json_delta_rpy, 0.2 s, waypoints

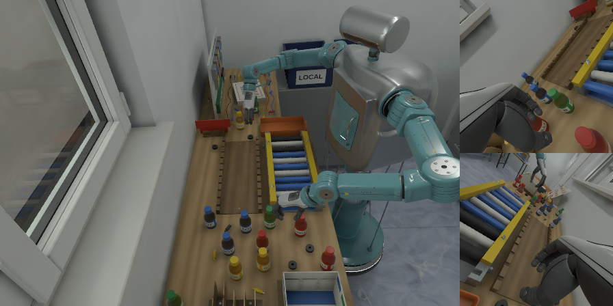R 469 -250 141, 0 0 -100, 45 89 0, 40, tips 15 19 124, 21 74 125, 4 74 125. L 482 353 142, 2 -1 -100, -88 47 -2, 32, tips 16 -23 124, 21 -70 126, 4 -70 125. Base. Camera 720 973 1013, -8 -75 -65, -98 18 -9

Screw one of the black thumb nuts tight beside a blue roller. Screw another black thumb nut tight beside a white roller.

{"right": {"position": {"x": -2.4, "y": 0.6, "z": 1.4}, "rotation": {"roll": 0.0, "pitch": -0.2, "yaw": 0.0}, "thumb": {"thumb_x": 0.1, "thumb_y": -0.1, "thumb_z": 0.0}, "index": {"index_x": 0.0, "index_y": 0.1, "index_z": 0.0}, "middle": {"middle_x": 0.0, "middle_y": -0.1, "middle_z": 0.0}}, "left": {"position": {"x": -2.4, "y": 0.8, "z": 0.4}, "rotation": {"roll": 0.0, "pitch": -0.1, "yaw": -0.5}, "thumb": {"thumb_x": -0.2, "thumb_y": 0.5, "thumb_z": 0.0}, "index": {"index_x": 0.5, "index_y": -0.6, "index_z": 0.0}, "middle": {"middle_x": 0.0, "middle_y": 0.3, "middle_z": -0.1}}, "base": {"forward": 17.4, "left": -1.2, "turn_left": 1.4}}
